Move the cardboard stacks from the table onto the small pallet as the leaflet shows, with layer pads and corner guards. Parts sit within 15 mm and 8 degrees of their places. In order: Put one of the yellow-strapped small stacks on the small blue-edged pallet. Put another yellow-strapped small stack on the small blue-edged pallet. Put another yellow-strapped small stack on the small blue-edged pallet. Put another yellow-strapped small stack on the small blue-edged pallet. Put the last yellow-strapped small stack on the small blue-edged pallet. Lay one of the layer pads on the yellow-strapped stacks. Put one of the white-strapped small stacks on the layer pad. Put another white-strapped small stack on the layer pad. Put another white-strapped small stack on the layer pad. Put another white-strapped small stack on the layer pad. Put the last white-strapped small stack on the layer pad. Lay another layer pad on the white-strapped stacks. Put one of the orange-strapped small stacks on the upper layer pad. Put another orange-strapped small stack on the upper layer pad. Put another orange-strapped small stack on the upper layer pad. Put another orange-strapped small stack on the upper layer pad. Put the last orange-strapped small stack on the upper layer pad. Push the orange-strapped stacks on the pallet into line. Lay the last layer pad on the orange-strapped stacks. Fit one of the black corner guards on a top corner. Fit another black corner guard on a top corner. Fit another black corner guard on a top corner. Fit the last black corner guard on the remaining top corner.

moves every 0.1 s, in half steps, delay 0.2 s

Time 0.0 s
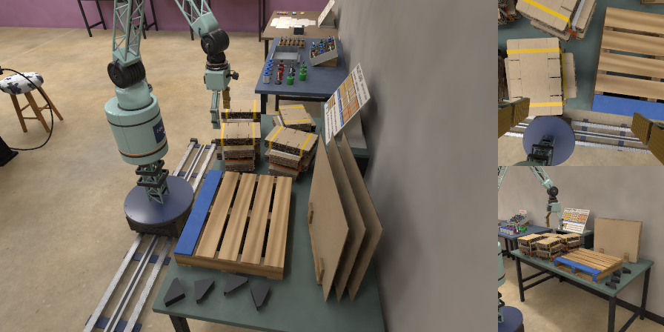C539 R464673555500600500483500402176e397500595

hold
B500497500
B500490500
B500479500
B500468501
B500458501
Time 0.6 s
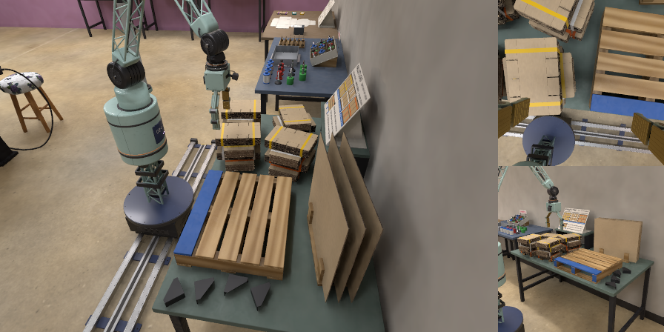C539 R464673552500600500483500402176e397500594

B500450501
B500444501
B500440501
B500437501
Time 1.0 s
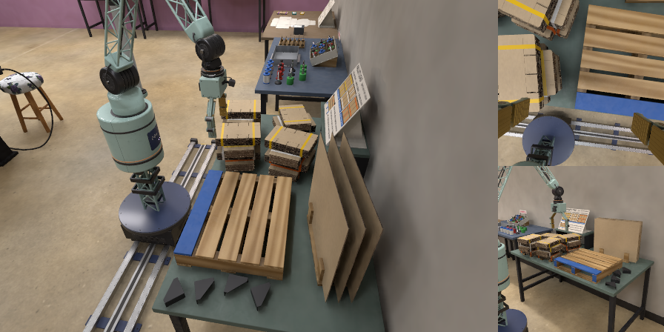C539 R461673534500600500483500401176e394500578

B500436501
B500437500
B500440500
B500444501
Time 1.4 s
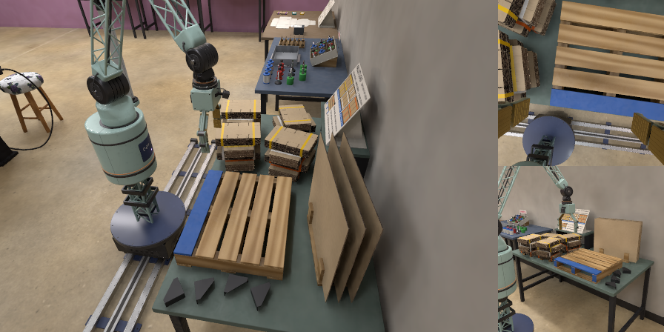C539 R456673508500600500483500401176e390500552

B500451501
B500458501
B500467500
B500477500
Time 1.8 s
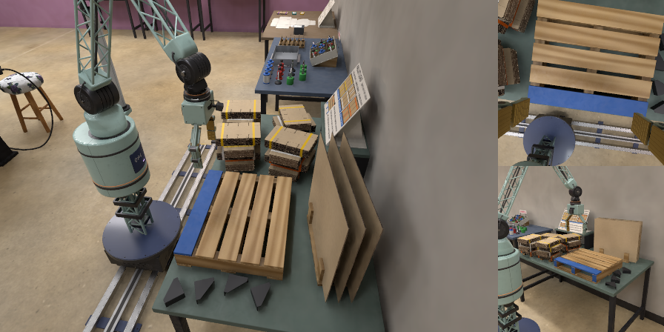C539 R452673485500600500483500401176e386500528

B500488500
hold
hold
hold
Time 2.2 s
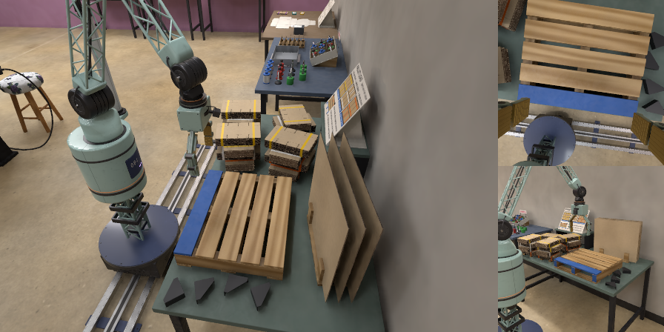C539 R451673477500600501483501401176e384500517

hold
hold
R500488500
R500474500
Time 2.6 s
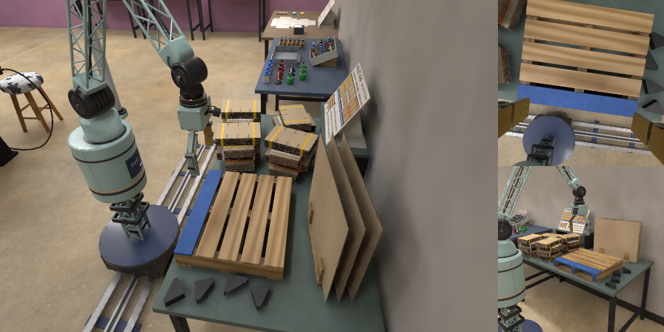C539 R451673477500600500483500401176e384500518

R502464504
R509466508
R526480523500502500500
R544500540500506500500
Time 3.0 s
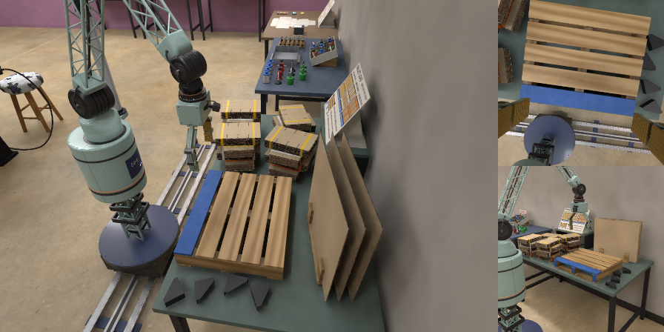C539 R452667478500600500483500401176e381498520

R561518558502506501500
R571528568502506501500
R576530571501508498500
R578532572501506498500
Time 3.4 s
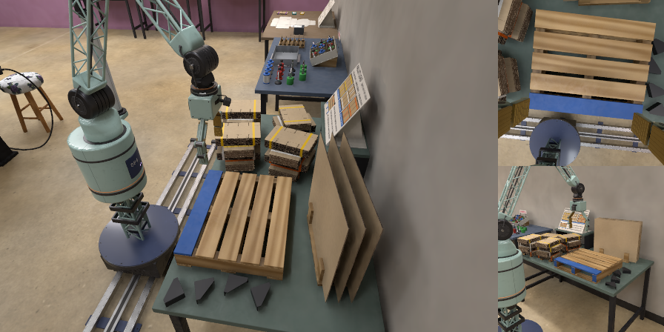C539 R462668487499600500480500402176e385499523

R576530571502506497500
R578532572502506497500
R575530573502506497500
R578532572502506497500
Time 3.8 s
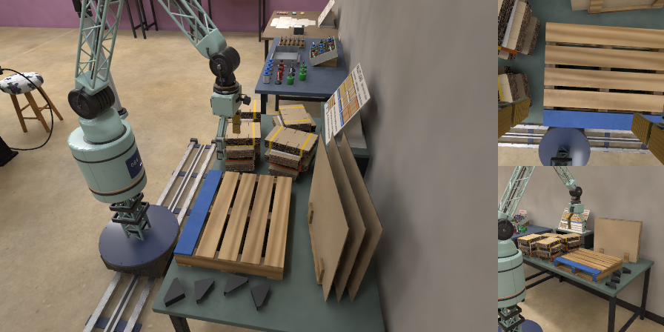C539 R478675503498600499474499403176e399505529

R578532572503506495500
R578532572503506495500
R576530571502506497500
R578530572502506497500
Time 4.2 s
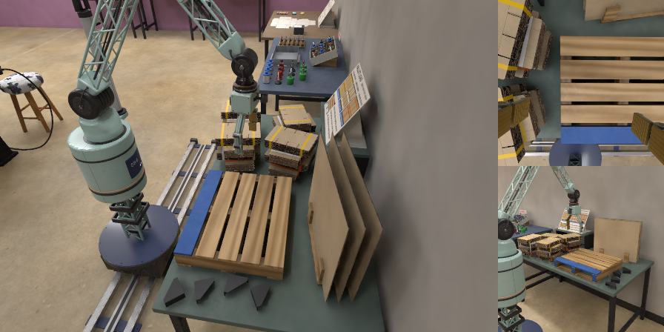C539 R494681519498600499470498405176e412512535

R578532572503506495500
R578532572503506495500
R579532571503506495500
R578532572502506497500
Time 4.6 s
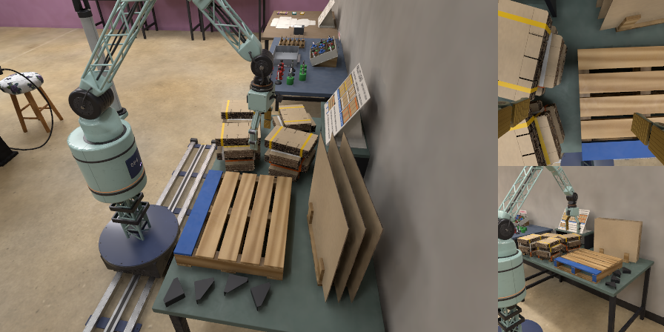C539 R510688534498600499465498406176e425521543

R576532571502506497500
R578532572501506494500
R578532572501506494500
R576530571502506497500
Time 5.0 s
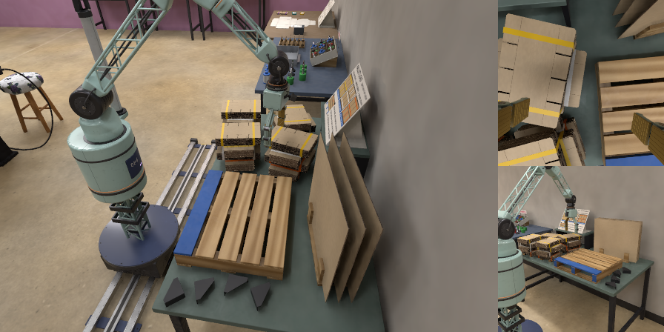C539 R526694550498600499460498408176e437531551

R573530565502506497500
R566526558503506495500
R545518541
R530512525501502494500
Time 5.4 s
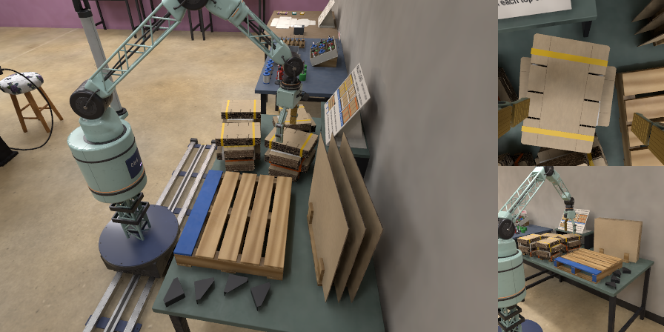C539 R542701564498600499456498410176e448543560

R514506511
R505502503502500497500
hold
hold
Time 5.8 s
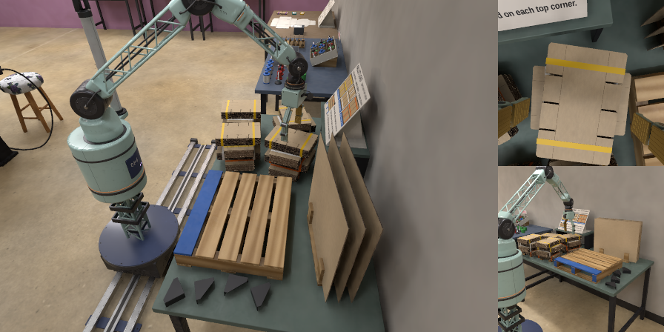C539 R547703570499600499455499411176e452549564

R503510499
R504524500
R504540500
R503548499
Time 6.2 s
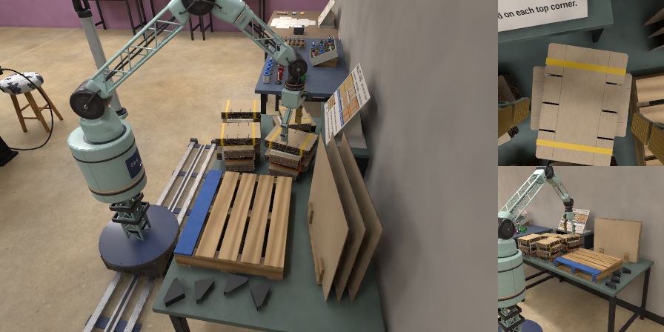C539 R547704569500600500455500411176e452549563

R503542499
R500532500
R500514500
R500504500
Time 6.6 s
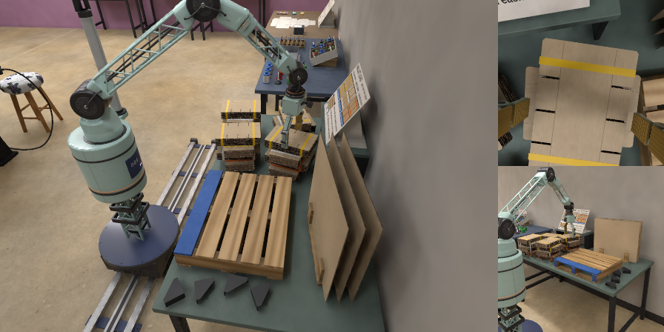C539 R548713569499600500455500411176e456554564

hold
hold
hold
hold
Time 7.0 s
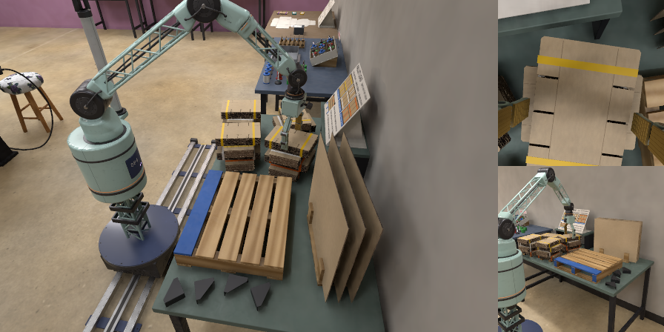C539 R548715569500600500455500411176e457555564

R500500500500500500465
hold
hold
hold
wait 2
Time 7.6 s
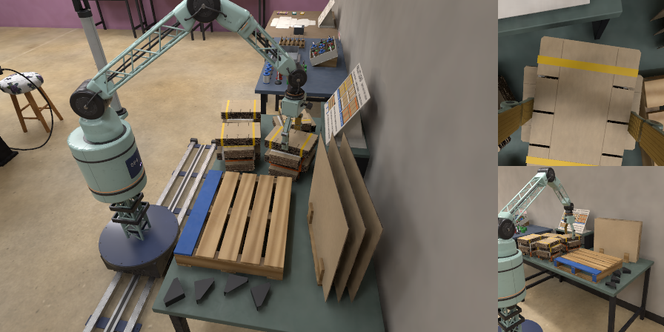C539 R548715569500600500455500411155e457555564

hold
hold
R500496500
R500482500
R497474493500502500500
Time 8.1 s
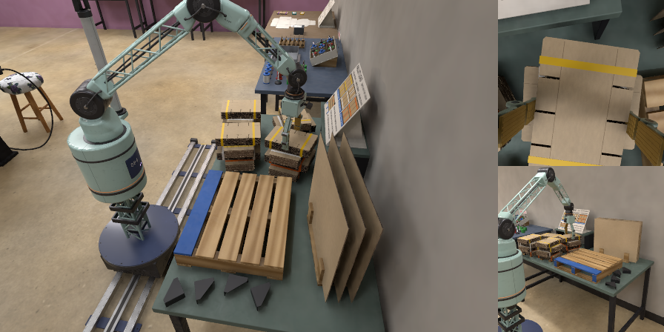C539 R548714569500600500455500411151e457555564

R491470480500504500500
R482478464500508500500
R474488450502516501500
R467496434502522501500
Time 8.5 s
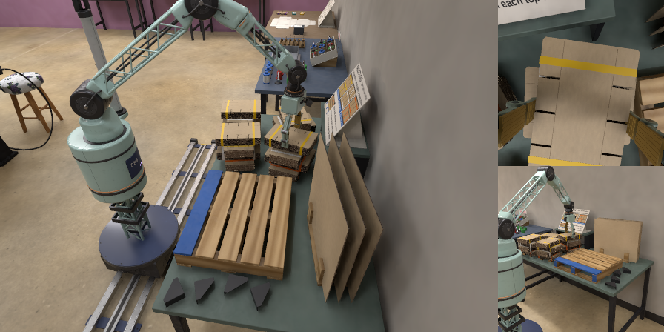C539 R547710568500600500453500412150e454552563

R457504416501524503500
R451506406499524502500
R449506402499522502500
R449506402499522502500
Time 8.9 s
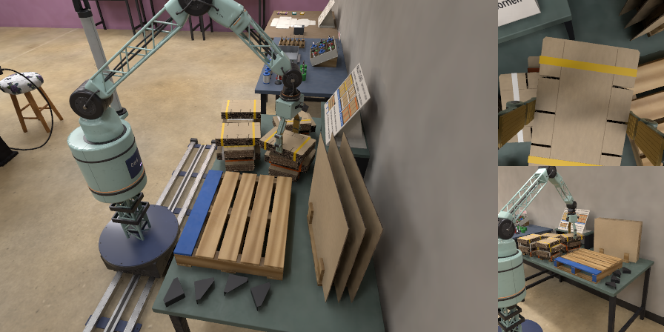C539 R540709554500600501441501419150e451547554

R451508403498524503500
R450508405498524503500
R447506405496522502500
R444506406497522501500
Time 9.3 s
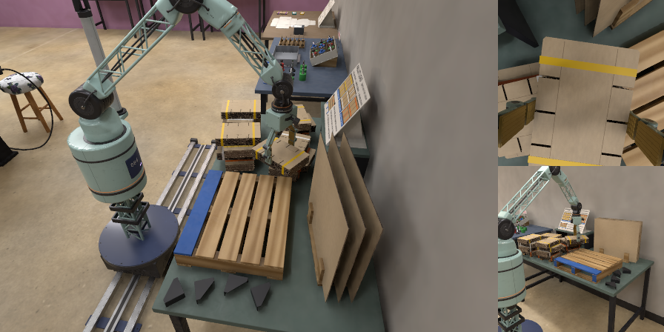C539 R530711533501600501428502431150e447542541

R439506407499524502500
R434508412498524503500
R432506415498524503500
R429504420496524502500
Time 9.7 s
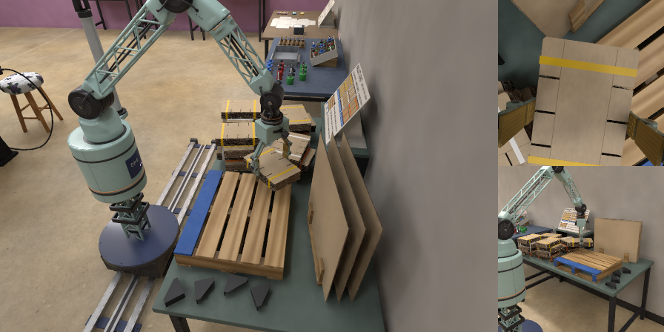C539 R518713512501600501417502445150e442539528

R423506422499524502500
R419506426498524503500
R418506427498524503500
R418504430498524503500
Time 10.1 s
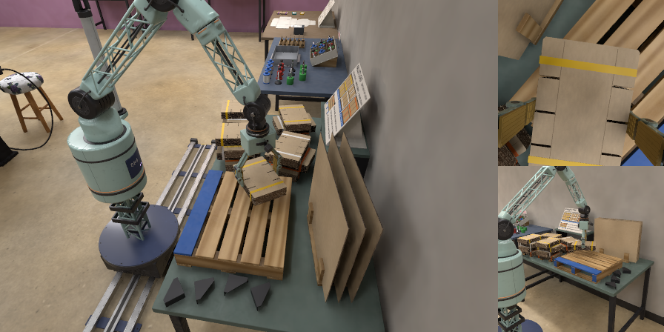C539 R503715495501600501408501461150e435535516

R417506429498524503500
R417506429498524503500
R416506431498524503500
R417506429498524503500
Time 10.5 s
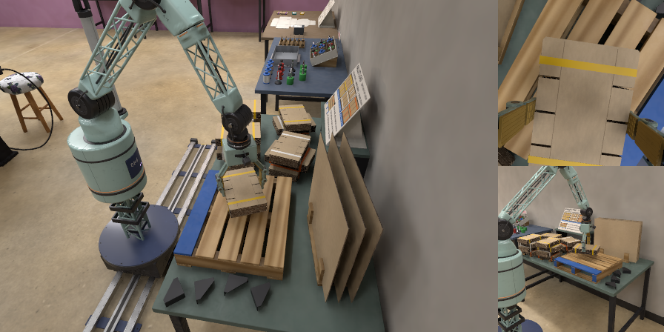C539 R485716479501600501402501478150e427532505

R417506429499522502500
R420506431499524502500
R425506439498524503500
R437508446498522503500
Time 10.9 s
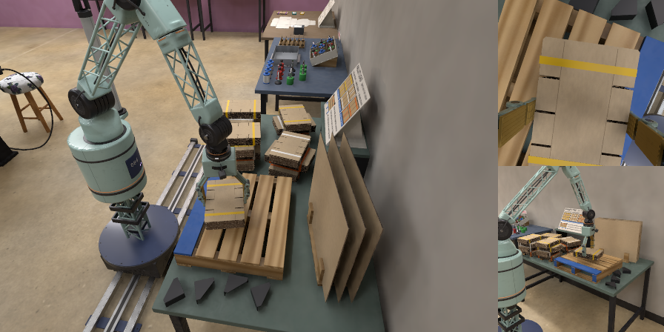C539 R467718463501600501400501496150e418530494

R447516457500518504500
R463522469498512503500
R481526482498508503500
R491518492
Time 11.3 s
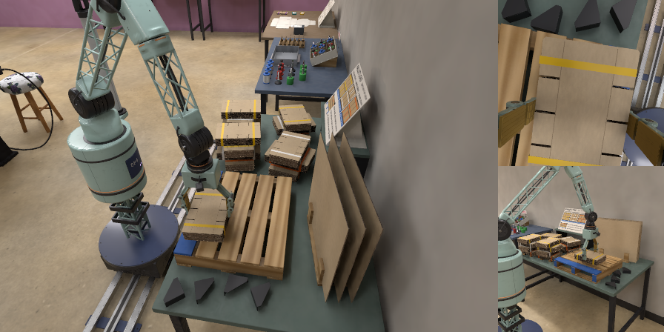C539 R453720452501600501401501513150e411530484

hold
R500500500
hold
hold
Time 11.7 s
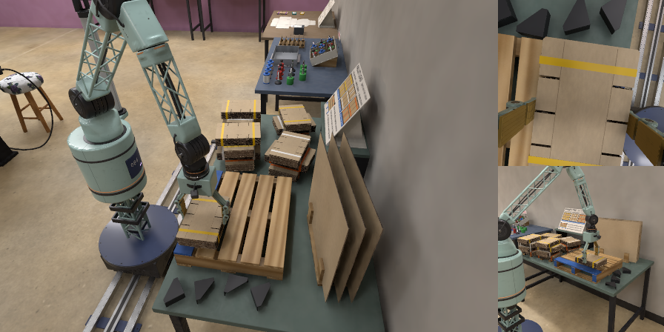C539 R450724449500600500401500516150e412533480

hold
R500508500501502498500
R499520502
R499530502
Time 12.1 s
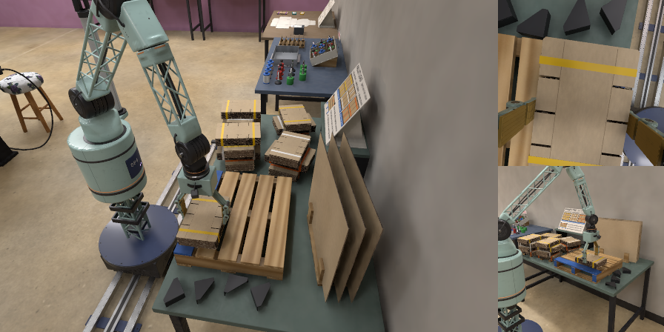C539 R450724449500600500401500516150e412533481

R502532501498500499500
R502524501
R499516502
R498508499
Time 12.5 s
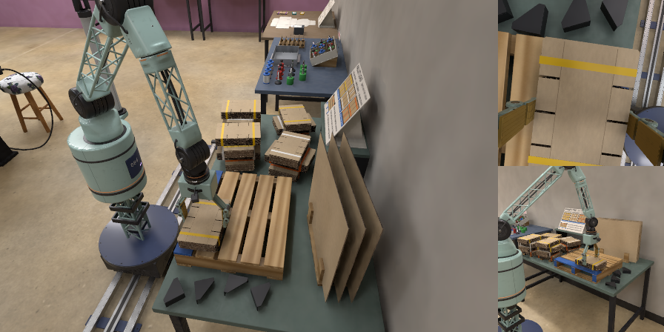C539 R450730449500600500401500517150e415537478

R500504500500500500521
hold
hold
hold
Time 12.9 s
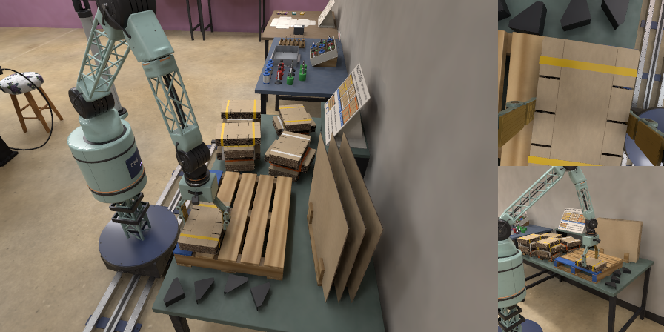C539 R450733449500600500401500517150e416538477

hold
hold
hold
hold
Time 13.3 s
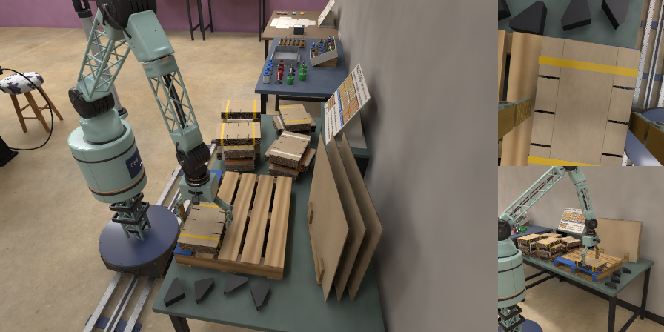C539 R450733449500600500401500517172e416538477

R500486500
R500472500
R501460505500498500500
R503460514500494500500
R506466529500492500500
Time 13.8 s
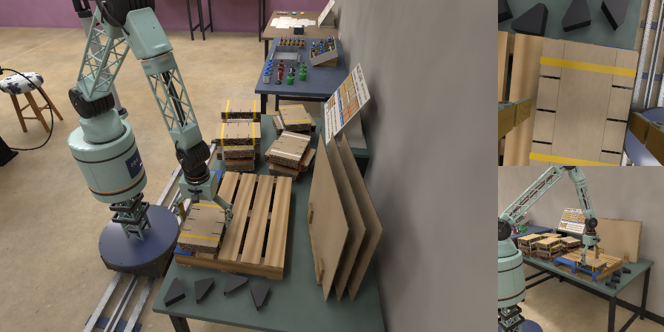C539 R450730449501600500401501517172e415536479

R508476545502490501500
R512486549502482501500
R511488551502472501500
R516488568500468500500
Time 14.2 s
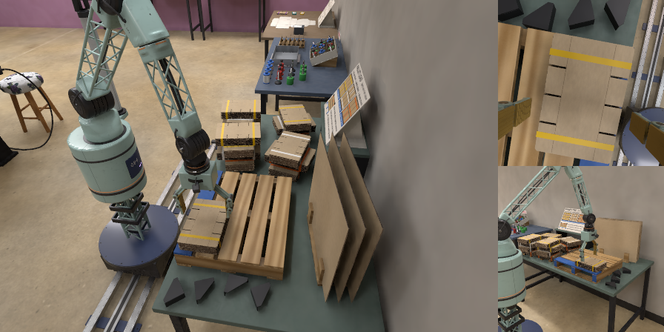C539 R452722455501600500401501511172e412530485

R520484587500468500500
R523480602502466501500
R524480608502464501500
R526480609502462501500
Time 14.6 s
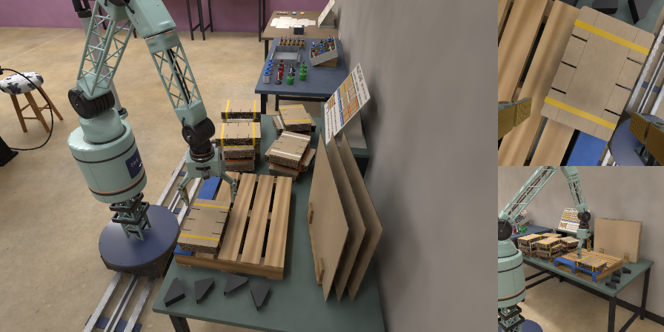C539 R455719470501600499401501489172e415526495

R526480609503462499500
R523480609504464500500
R523480609504464500500
R526480609504462500500
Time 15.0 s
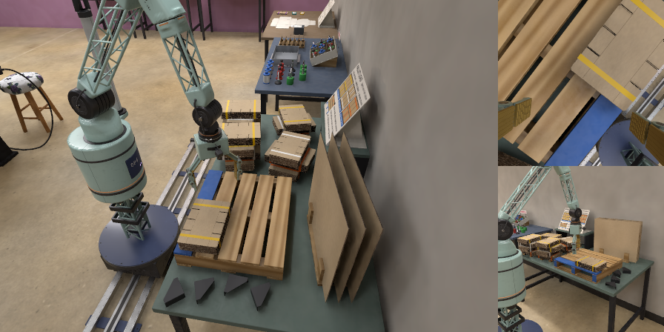C539 R460715493501600498408500462172e418521513

R526480609504462500500
R525480610504464500500
R525480610504464500500
R525480610504464500500
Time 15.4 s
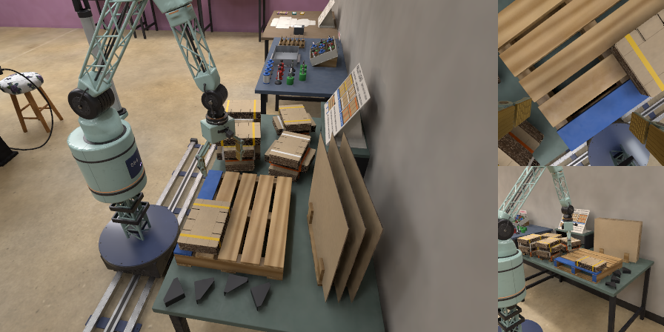C539 R465711516500600498422499438172e419518530

R525482610504464500503
R525480610504464500500
R526480609504462500500
R526480609504462500500
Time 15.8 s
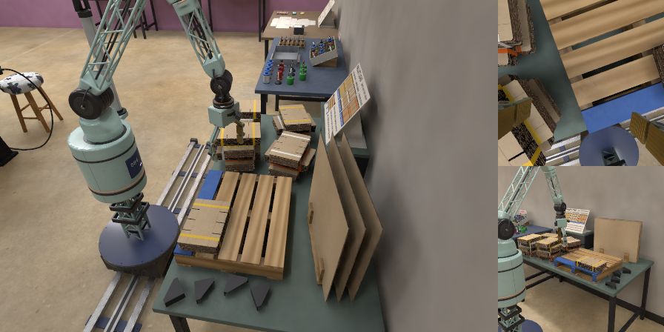C539 R470706540500600498441498419172e419515546

R525480610504464500500
R525482606507466500500
R522482599507466500500
R520486580504466500500
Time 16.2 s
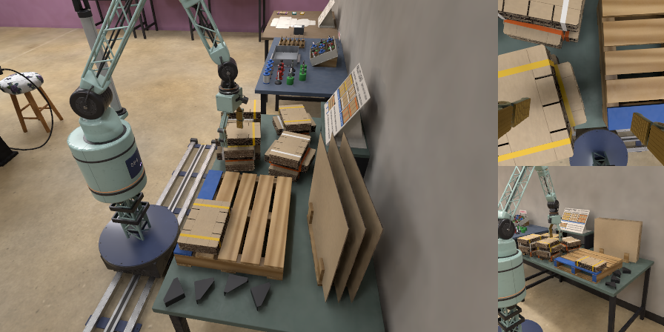C539 R475702563500600497466498406175e417514561

R513492559504470500500
R512500549504478500500
R512504547504484500500
R511514537503488499500
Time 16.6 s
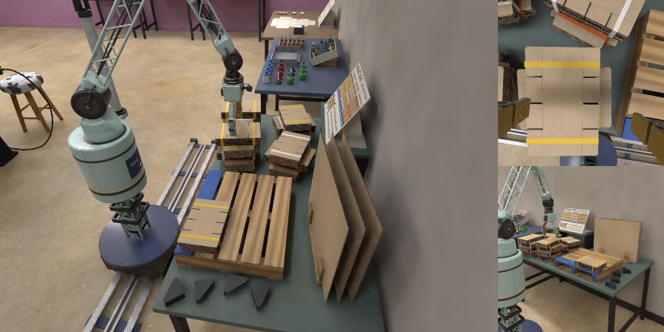C539 R478699580500600498490498401175e416514571

R507520520503492499500
R502516508503496499500
R501506503503498499500
hold
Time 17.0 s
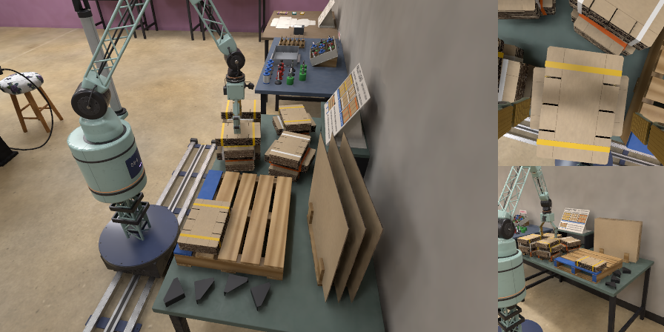C539 R480702588500600499500499400175e419517576

hold
hold
hold
R500512500
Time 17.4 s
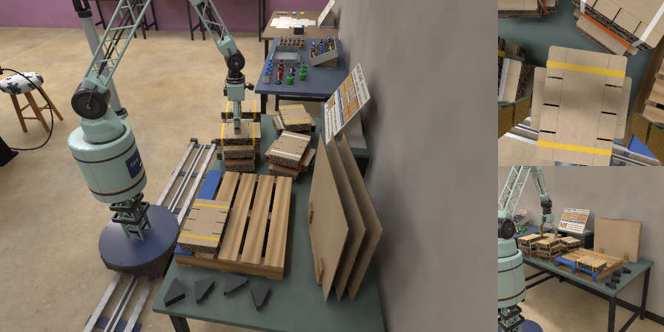C539 R480702588500600500501500400175e419517576

R497526501
R496542502500502500500
R496548502
R499544502
